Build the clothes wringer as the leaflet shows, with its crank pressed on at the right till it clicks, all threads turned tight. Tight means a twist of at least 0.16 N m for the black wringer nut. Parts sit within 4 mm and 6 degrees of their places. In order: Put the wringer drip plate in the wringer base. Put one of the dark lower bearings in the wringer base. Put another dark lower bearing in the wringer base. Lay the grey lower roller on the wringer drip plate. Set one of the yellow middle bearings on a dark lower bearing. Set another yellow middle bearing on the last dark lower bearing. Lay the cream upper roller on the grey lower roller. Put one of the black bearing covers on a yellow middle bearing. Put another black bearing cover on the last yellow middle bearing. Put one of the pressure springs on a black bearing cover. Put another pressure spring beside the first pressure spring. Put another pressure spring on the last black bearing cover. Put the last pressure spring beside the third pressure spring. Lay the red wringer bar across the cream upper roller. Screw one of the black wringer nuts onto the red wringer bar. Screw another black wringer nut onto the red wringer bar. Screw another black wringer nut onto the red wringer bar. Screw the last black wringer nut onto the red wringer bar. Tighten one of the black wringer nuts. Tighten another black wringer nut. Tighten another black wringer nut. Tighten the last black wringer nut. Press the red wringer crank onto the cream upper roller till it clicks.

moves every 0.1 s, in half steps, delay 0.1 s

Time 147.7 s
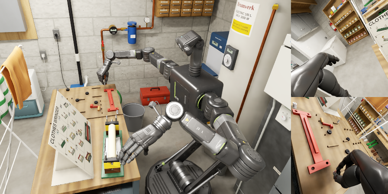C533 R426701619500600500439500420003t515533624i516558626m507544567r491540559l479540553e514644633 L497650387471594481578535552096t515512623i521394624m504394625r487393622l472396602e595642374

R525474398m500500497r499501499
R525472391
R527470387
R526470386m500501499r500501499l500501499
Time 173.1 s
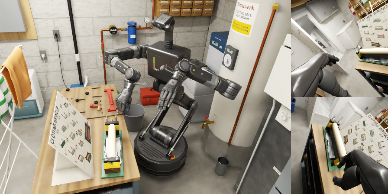C533 R479685502501600500451500413015t515526625i516567625m506543574r490540566l478539559e447634591 L531650473483594470547535581096t515512623i521394624m504394625r487393622l472396602e625642504

R490504522500502500500
R479512543500504500500
R466522567500508500500 L499496505
R459528583500510500500
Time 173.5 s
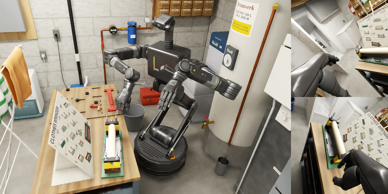C533 R477686505500600500450500413015t515526625i516567625m506543574r490540566l478539559e444634594 L532650472483594470547534581096t515512623i521394624m504394625r487393622l472396602e625642504

R456530593500510500500e447508567
R455532595500510500500e449508573
R456530593501510502500e455508572
R460528585503508501500e463512567
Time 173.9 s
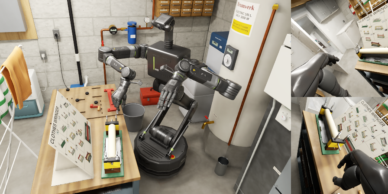C533 R468692523500600499444499417015t515526625i516567625m506543574r490540566l478539559e433636607 L531650473483594470547534581096t515512623i521394624m504394625r487393622l472396602e625642504

R467522569502506499500e473510556
R476516550502506499500
R488508526
hold
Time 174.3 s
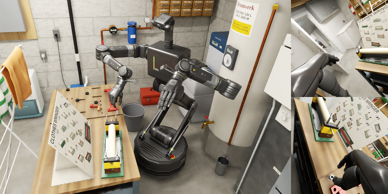C533 R461698537500600500440500420015t515526625i516567625m506543574r490540566l478539559e427639619 L532650473483594470547534581096t515512623i521394624m504394625r487393622l472396602e625642504

R499498503
hold
hold
R500516504
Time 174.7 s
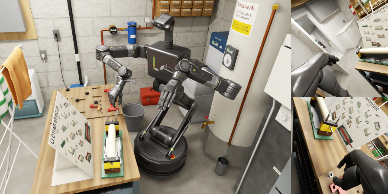C533 R461698538500600500439500420015t515526625i516567625m506543574r490540566l478539559e427639620 L532650472483594470547534581096t515512623i521394624m504394625r487393622l472396602e625642504

R500534504498500501500
R501544502
R501542502t500504500i499499501
R499536503t500506500i499497501
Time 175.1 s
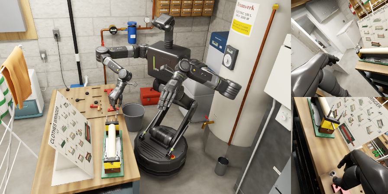C533 R461704538500600500439500420015t515526625i516567625m506543574r490540566l478539559e427642620 L532650473483594470547534581096t515512623i521394624m504394625r487393622l472396602e625642504

R500528504t501506500i500496500m500500501
R499516503t500506500i500492500
Rt500505500i501493500
Rt500505500i501493500
